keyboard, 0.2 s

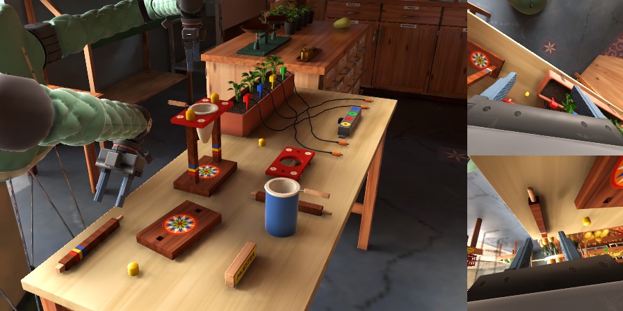R -316 602 940, -26 75 -60, 93 2 -38, 52. L -142 417 1515, 0 100 0, 10 0 100, 110. Base. Camera 697, -1 46 89, 100 1 0

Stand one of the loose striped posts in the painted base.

R> a6 f27 w4 k1 e3
